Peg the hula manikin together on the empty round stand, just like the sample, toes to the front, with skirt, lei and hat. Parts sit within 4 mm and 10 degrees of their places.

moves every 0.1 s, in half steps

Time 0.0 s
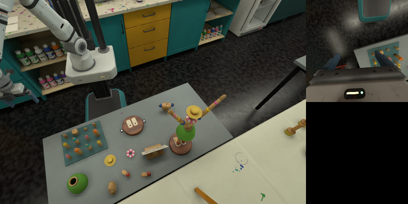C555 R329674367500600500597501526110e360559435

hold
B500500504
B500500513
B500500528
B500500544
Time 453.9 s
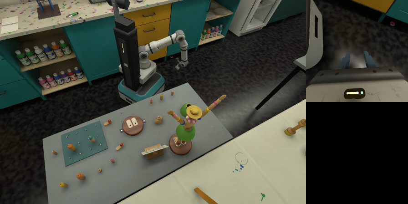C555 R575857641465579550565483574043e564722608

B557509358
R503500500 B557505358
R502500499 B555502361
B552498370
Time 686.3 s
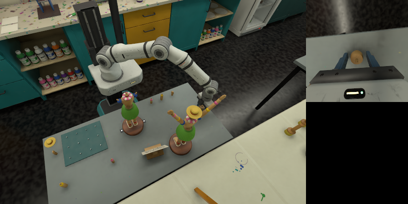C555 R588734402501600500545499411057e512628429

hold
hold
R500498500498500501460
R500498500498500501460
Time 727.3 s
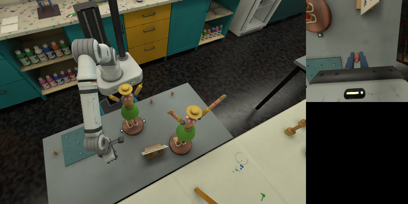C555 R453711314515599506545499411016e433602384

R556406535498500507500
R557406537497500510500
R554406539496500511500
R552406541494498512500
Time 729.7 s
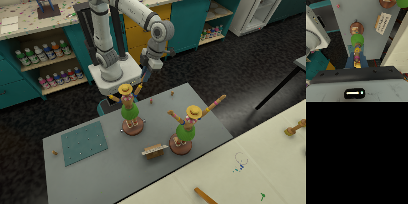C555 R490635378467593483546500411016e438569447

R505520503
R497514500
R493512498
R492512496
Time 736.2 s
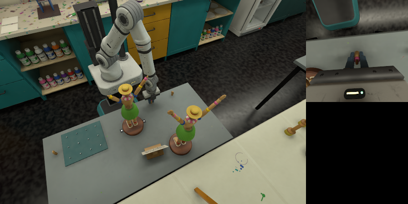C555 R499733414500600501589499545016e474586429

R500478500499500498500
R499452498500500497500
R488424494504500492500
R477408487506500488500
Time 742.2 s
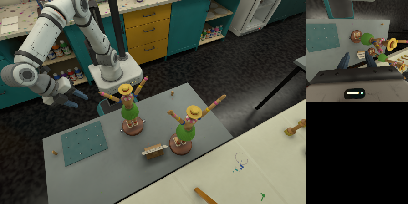C555 R422640346538590521579456544048e417574424

R416590467491498517500
R418592470491498517500
R420596469490498516500
R423596469490498516500
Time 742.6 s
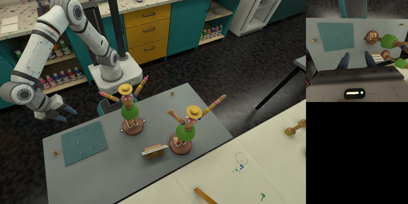C555 R406657340528594517582467547048e412578416

R423596469491498517500
R424598471491498517500
R425598469490498516500
R425598469491498515500
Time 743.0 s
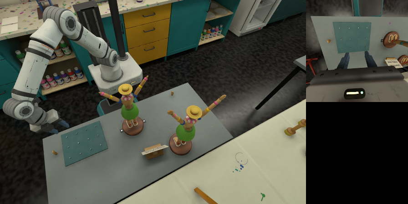C555 R389677333517598510584480550048e406584407

R425598469491498515500
R425600469491498515500
R428598470490498513500
R428598470491498512500
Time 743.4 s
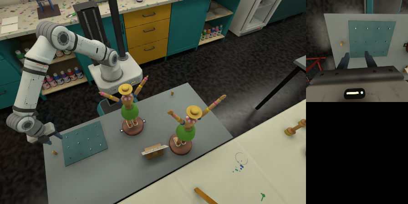C555 R371701326507600504585492552048e398594396

R431594470493500511500
R440582476495500509500
R455562482
R477534490
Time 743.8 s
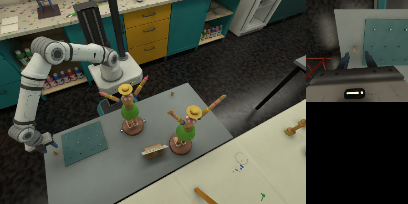C555 R358719321501600501585499553048e390606388

R492512496
R500500500498500501500
R501500502498500501500
R500500500
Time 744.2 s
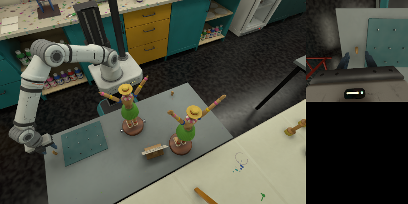C555 R357720320501600500585499553048e390607387

R502502499500498500487
R500522497500492500500
R501544494500486500500
R502554496500488500500
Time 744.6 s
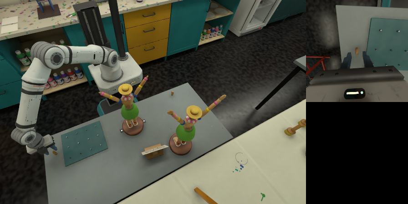C555 R357725320500600500582500557035e389609385

R502550499
R500544500
R498536501
R498520501
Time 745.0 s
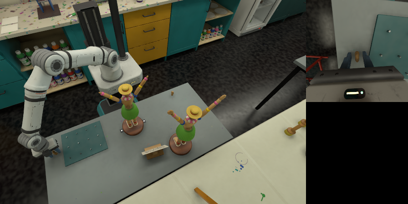C555 R357734319500600500580499559035e388615382

hold
hold
R501500502500500500465
hold
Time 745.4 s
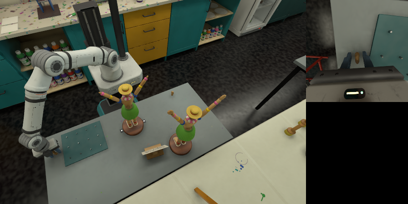C555 R357736319500600500581500559033e387615382

hold
hold
hold
hold
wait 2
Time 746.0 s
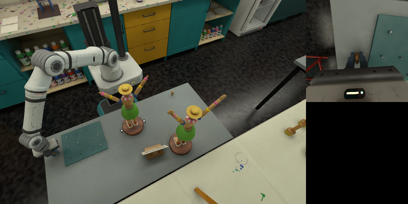C555 R357736319500600500581500559014e387615382

R500476500
R504450505500498500500
R515424519504488502500
R526410530505478503500
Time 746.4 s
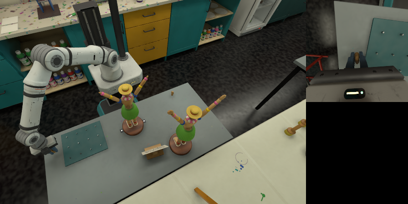C555 R358729320500600500580500561014e390609386

R538400542507474505500
R544400550508474507500
R549402550508474507500
R552404551508474507500
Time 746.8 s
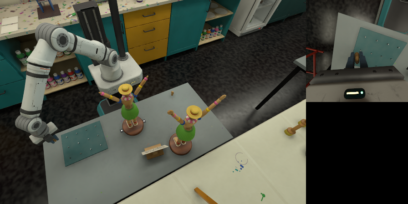C555 R368705331494600505565500576014e400592398

R555406551508474507500
R557408550506474508500
R559410550506474508500
R562410550506474508500
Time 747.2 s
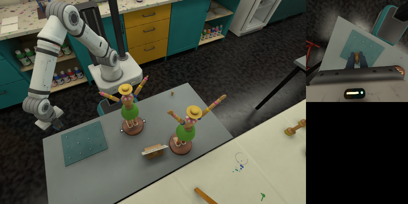C555 R380685342487599507549500587014e411579414

R565412548506474508500
R567414547506474511500
R569416545506474511500
R573418545506472511500
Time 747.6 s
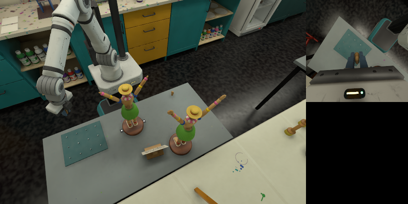C555 R394666352478597507531500595014e420571432

R576420542504472512500
R579422540503472510500
R581424538503474510500
R585428538503474513500
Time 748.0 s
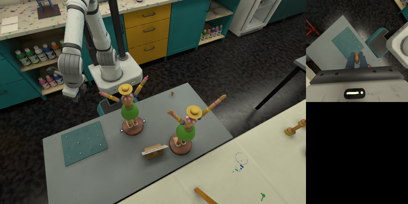C555 R411649361468595503510500599014e425568449

R591434535501472514500
R594438533500472513500
R597442530500474513500
R602448530500474513500
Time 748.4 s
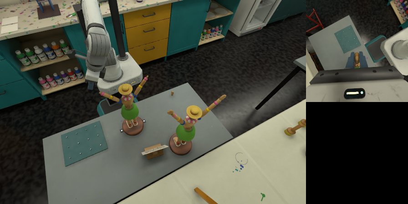C555 R431635369458591496490500600014e425567458

R606456529500474513500
R609462526499476511500
R612470524497476512500
R616478521497478512500
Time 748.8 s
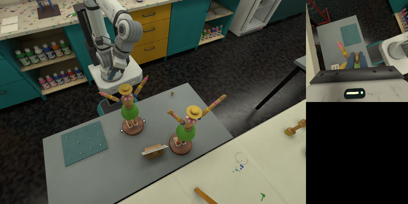C555 R451627374452587487474500597014e426568456

R617486520497480510500
R619494519496482508500
R619502519496482508500
R616510519496484508500
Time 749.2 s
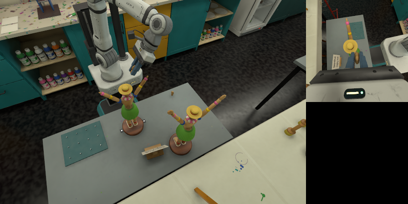C555 R479625380447581476458500591014e437569450

R601516515497488505500
R577514511500492503500
R542508505
R514504502500500500500
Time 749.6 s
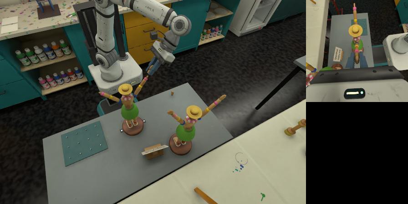C555 R496627382446580472453499588014e448571445

hold
hold
R502506499500496503500
R499510498499494506500
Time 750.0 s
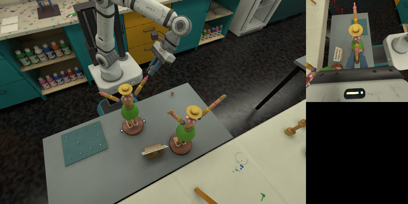C555 R496627382446579472453500588014e448571445

R497512500498496504500
R496512498498498501500
R493510495
R491510495
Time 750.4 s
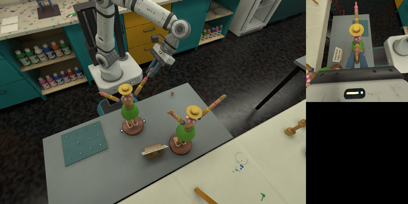C555 R495630382445578469450499587014e448571445

R491510495
R492510496
R495510497
R495508497
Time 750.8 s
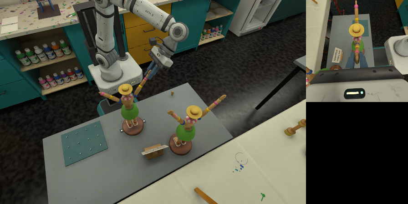C555 R494633380445578469450499587014e447571445

hold
hold
hold
R500500500500500500526
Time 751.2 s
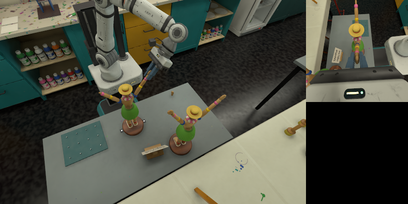C555 R493633380445578469450499587014e447571445

hold
hold
hold
hold
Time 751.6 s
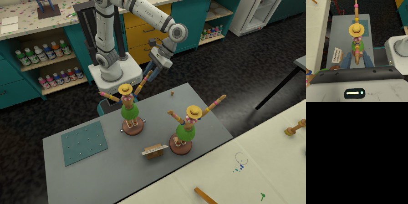C555 R493633380445578469450499587039e447571445

hold
hold
hold
R516476510
R532456518
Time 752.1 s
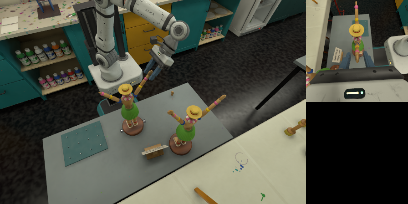C555 R495630382445578469450499587040e448571445

R537466522
R537492522500502500500
R541532529502512496500
R546570540505522491500
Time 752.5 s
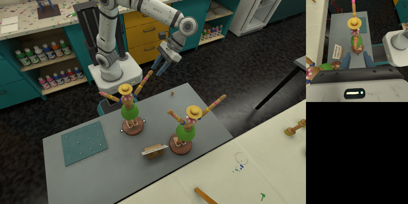C555 R504632388445579473455499590040e453573445

R549592546506530488500
R547600550505534486500
R543602552505536484500
R541602552504536482500
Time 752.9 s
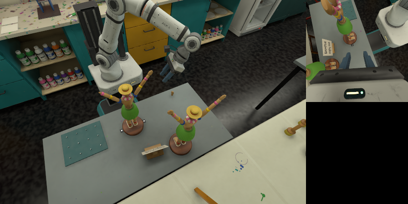C555 R514654398449586489479500598040e462577442

R539602553504538482500
R540602555502538483500
R539602556501538482500
R537602554498536481500
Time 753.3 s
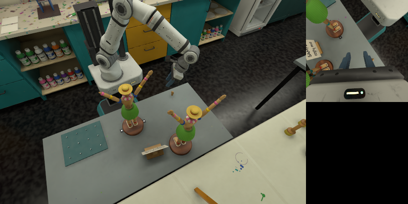C555 R523676410459591503507500600040e470580440

R536600556498536481500
R536600556496534482500
R537600554496532482500
R537600554496532485500
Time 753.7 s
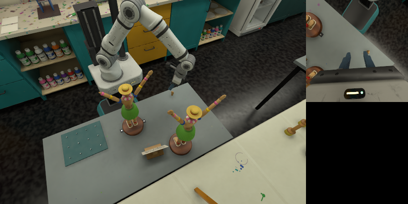C555 R531698422472596509532500595040e477584441

R539598553495528487500
R541596549496524488500
R536580540497518490500
R529562528497512492500
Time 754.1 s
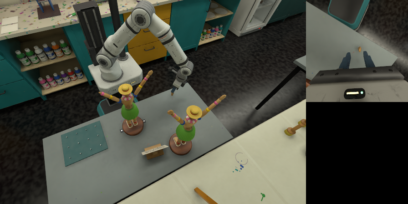C555 R539717432480598510547500588040e488592442

R515532516499506496500
R505510503
hold
hold
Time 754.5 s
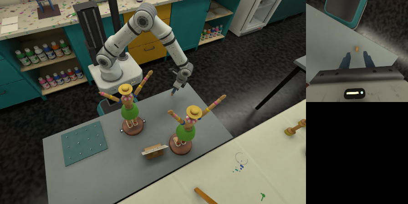C555 R541720433482598510549500587040e491594443

R497518502500514500495
R494538502500526500500
R492548503500518500500
R491550505
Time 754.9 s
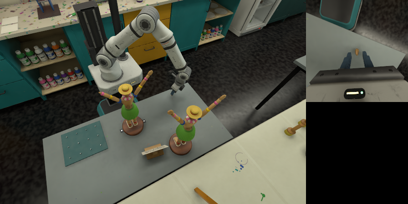C555 R540727433483598513559500581035e493597441

R492546506
R494540505
R495522504
hold
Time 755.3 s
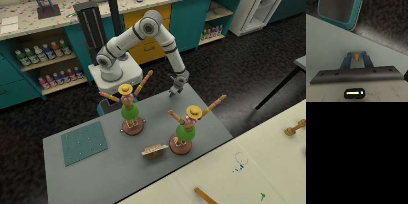C555 R538735434483598513559500581035e497601441

hold
hold
R502500499500500500465
hold
hold
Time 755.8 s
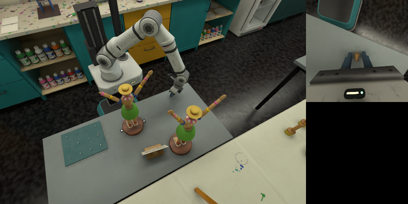C555 R538735434483598512559500581027e497601441

hold
hold
hold
hold
hold
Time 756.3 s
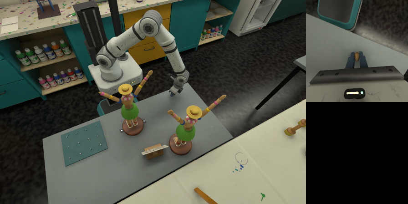C555 R538735434483598512559500581014e497601441

R498476501
R497450500
R490422497500498500500
R482402494500494500500
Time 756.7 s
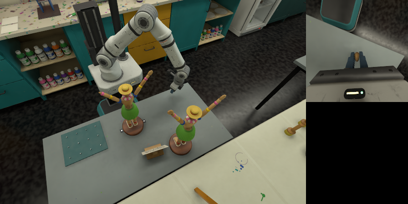C555 R537723434484598512558500582014e491595442

R471390489500490500500
R463390486500488500500
R461392482500486500500
R455392482500484500500
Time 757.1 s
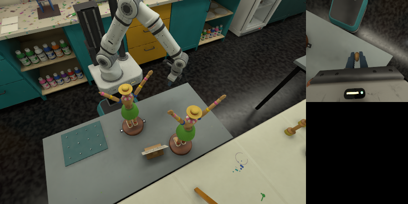C555 R529699431484598510550499587014e474582445

R452394477500482500500
R449396474499482498500
R448398472499482498500
R447398471498482497500
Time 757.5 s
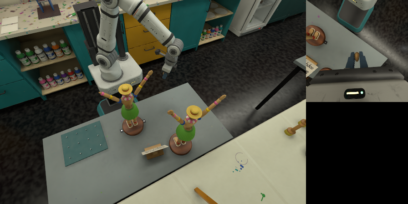C555 R519679426484598508539499592014e454573448

R444400467498480497500
R444402465498478497500
R444406460498478494500
R443408456497478492500
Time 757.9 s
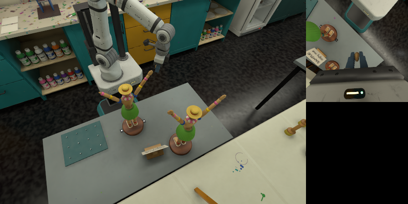C555 R505655417488599503523499597014e435568454

R440410453498476491500
R441412450498474491500
R440416446499474488500
R438422440499472486500
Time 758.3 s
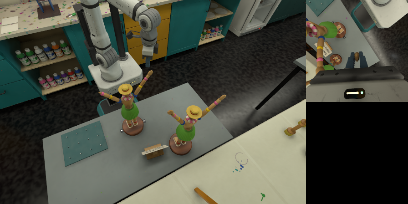C555 R492636406497600501504499600014e422568461

R437430432499472483500
R437438425500470480500
R434448419500470480500
R432460416501472479500
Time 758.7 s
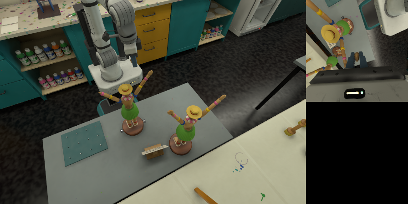C555 R477623390512599502482500598014e419568466

R431474412504472479500
R430486410504474479500
R425498411505478481500
R422506414505480481500
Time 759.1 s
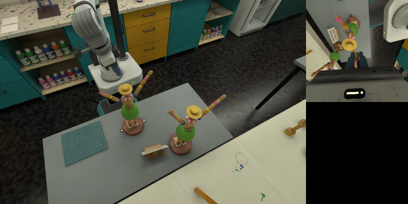C555 R461621372526596510464500593014e424567459

R421514415505482484500
R420520420505486486500
R430520436505490491500
R445516452503492495500
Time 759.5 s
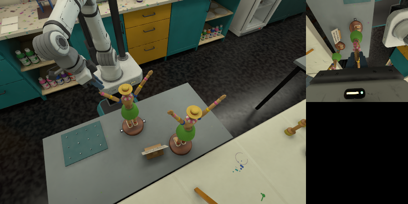C555 R445624357533593516455500589014e425569442

R471510472
R490504490
hold
hold
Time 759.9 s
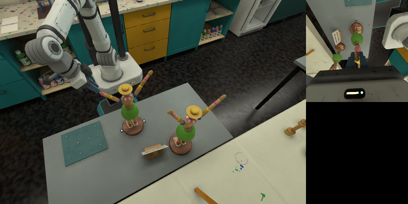C555 R443625355533593517454501589014e424570438

R493510498496502501500
R489520499490504503500
R491520502491502502500
R500514503
